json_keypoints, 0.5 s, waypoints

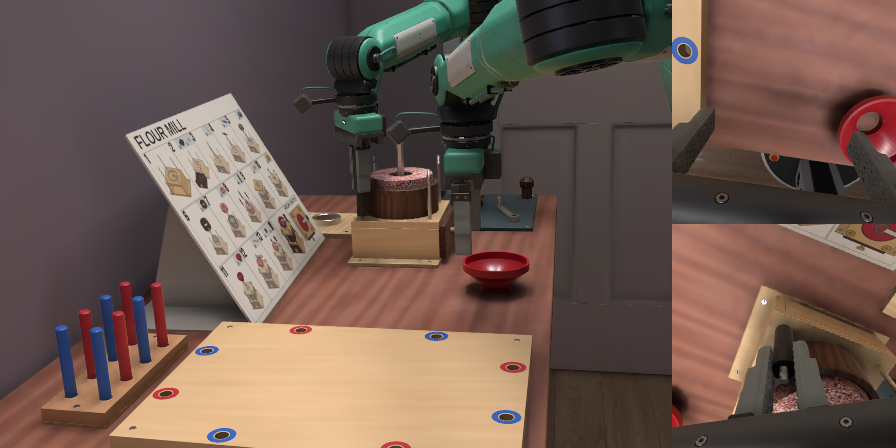R 633 -7 935, 0 0 -100, 53 -85 0, 16. L 429 249 925, 0 0 -100, -1 -100 0, 110. Base. Camera 317 1379 1253, 24 -93 -26, -97 -24 -6
{"right": {"points": [632.9, -6.6, 1054.9, 623.0, 8.6, 934.9, 642.3, -22.1, 934.9]}, "left": {"points": [429.2, 249.3, 1044.9, 427.9, 184.2, 925.0, 429.3, 314.2, 924.8]}, "base": [0.0, 0.0, 0.000]}

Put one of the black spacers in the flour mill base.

{"right": {"points": [632.2, -7.1, 1048.0, 619.3, 13.4, 928.1, 644.9, -27.4, 928.0]}, "left": {"points": [428.8, 249.3, 1045.0, 427.6, 184.3, 925.0, 429.0, 314.3, 925.0]}}
